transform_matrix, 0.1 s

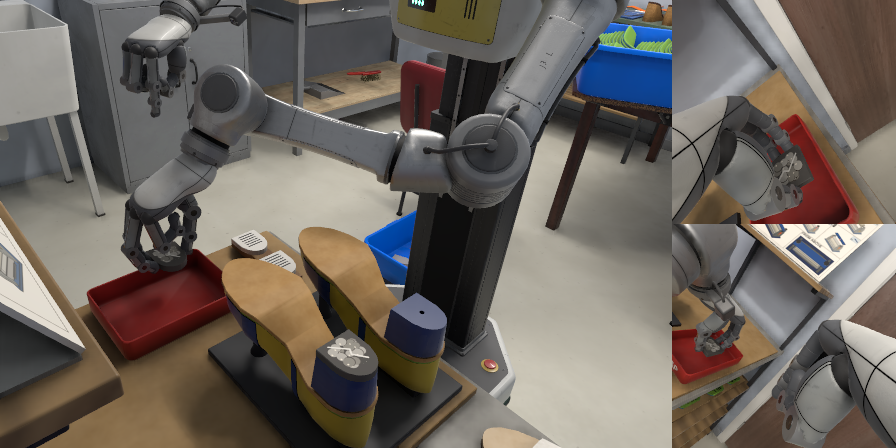R 609 -187 1041, 27 12 -95, 88 37 30, 0, tips 22 47 87, 19 52 135, 7 47 80, -11 43 71. L 707 -5 906, 0 1 -100, -100 4 0, 37, tips 14 -23 134, 27 -77 136, 6 -77 136, -11 -46 60. Base. Camera 964 565 1345, -61 -58 -54, -71 70 5
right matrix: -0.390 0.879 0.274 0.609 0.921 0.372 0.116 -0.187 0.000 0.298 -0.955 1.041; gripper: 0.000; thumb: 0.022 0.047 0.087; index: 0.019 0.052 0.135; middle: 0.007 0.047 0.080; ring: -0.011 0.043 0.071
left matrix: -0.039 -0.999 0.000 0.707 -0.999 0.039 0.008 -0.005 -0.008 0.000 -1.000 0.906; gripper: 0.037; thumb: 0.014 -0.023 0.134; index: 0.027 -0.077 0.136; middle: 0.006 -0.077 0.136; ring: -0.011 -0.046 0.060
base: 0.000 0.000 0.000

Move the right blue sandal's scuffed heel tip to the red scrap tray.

right matrix: -0.389 0.880 0.273 0.610 0.921 0.372 0.114 -0.187 -0.002 0.296 -0.955 1.041; thumb: 0.022 0.048 0.087
left matrix: -0.039 -0.999 0.002 0.706 -0.999 0.039 0.002 -0.004 -0.002 -0.002 -1.000 0.903; gripper: 0.023; thumb: 0.020 -0.073 0.110; index: 0.023 -0.049 0.126; middle: 0.005 -0.051 0.124; ring: -0.011 -0.046 0.061
